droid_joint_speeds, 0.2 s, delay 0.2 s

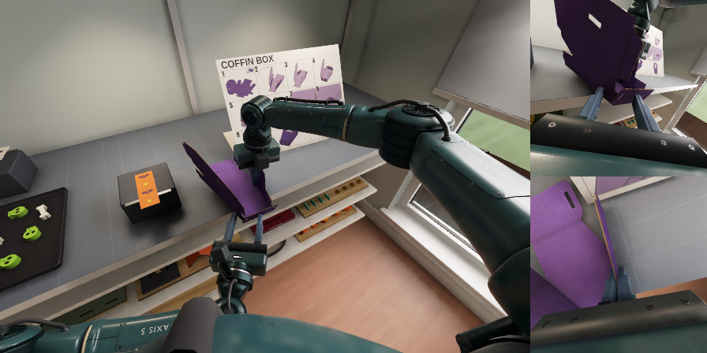R joints 83 20 -94 64 89 -80 -144, 567 -111 854, -1 5 -100, 15 -99 -5, 1. L joints 40 18 -97 104 -55 -73 -81, 435 -58 863, 94 -34 0, -34 -94 2, 51. Torso joints 374. Base. Head -14 43. Camera 109 -20 1307, 71 -18 -68, -25 -97 0

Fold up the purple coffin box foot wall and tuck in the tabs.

[0.00, 0.00, 0.00, 0.00, 0.00, 0.00, 0.00, 1.00, 0.00, 0.00, 0.00, 0.00, 0.00, 0.00, 0.00, 0.54, 0.000, 0.000, 0.000, 0.00, 0.00, 0.00]
